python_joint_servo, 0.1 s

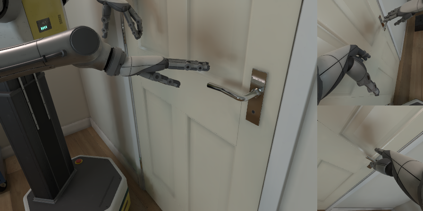R joints 24 74 -24 113 -125 37 -163, 615 -304 1020, 41 6 -91, 81 44 40, 59, tips 26 88 116, 37 158 101, 6 170 105, -25 160 101. L joints 163 15 -137 144 50 -28 170, 410 -43 1113, 0 0 -100, -100 0 0, 104, tips 9 10 133, 25 -112 135, 6 -113 135, -11 -113 131. Torso joints 770. Camera 715 -841 1305, -20 85 -49, 98 19 -6
right.servo_j([0.419, 1.290, -0.418, 1.974, -2.181, 0.644, -2.850])
right.gripper.move(0.059)
right.move_thumb(0.026, 0.088, 0.116)
right.move_index(0.037, 0.158, 0.101)
right.move_middle(0.006, 0.170, 0.105)
right.move_ring(-0.025, 0.160, 0.101)
left.servo_j([2.840, 0.266, -2.394, 2.517, 0.873, -0.487, 2.962])
left.gripper.move(0.104)
left.move_thumb(0.009, 0.010, 0.133)
left.move_index(0.025, -0.112, 0.135)
left.move_middle(0.006, -0.113, 0.135)
left.move_ring(-0.011, -0.113, 0.131)
torso.move(0.770)

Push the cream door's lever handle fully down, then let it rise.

right.servo_j([0.549, 1.264, -0.634, 1.857, -2.235, 0.460, -2.860])
right.gripper.move(0.060)
right.move_index(0.037, 0.158, 0.100)
right.move_middle(0.006, 0.169, 0.105)
left.servo_j([2.843, 0.267, -2.394, 2.517, 0.875, -0.484, 2.960])
